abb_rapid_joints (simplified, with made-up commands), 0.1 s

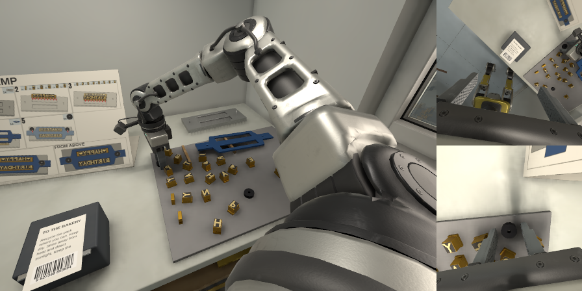R joints -67 136 39 76 -62 63 133, 514 -354 883, 0 0 -100, 91 -42 -1, 42. L joints 150 -12 -130 44 -16 106 -135, 402 -42 1276, 0 0 -100, 0 -100 0, 110. Torso joints 387. Base. Head -55 35. Camera 91 -72 1277, 47 -67 -58, -82 -58 0
T_ROB_R: MoveAbsJ [-66.7,136.5,38.8,76.1,-62.2,62.8,132.8], v10, fine, tool0;
T_ROB_R: g_MoveTo 42.4;
T_ROB_L: MoveAbsJ [150.1,-12.2,-130.3,44.2,-15.8,106.5,-135.5], v10, fine, tool0;
T_ROB_L: g_MoveTo 110.0;
Set_torso [387.5];
Set_base [0.0,0.0,0.0];
Set_head [-54.6,35.2];

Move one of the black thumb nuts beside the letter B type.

T_ROB_R: MoveAbsJ [-66.6,136.5,38.7,76.4,-62.5,62.6,133.0], v20, fine, tool0;
Set_base [-0.1,0.1,0.0];
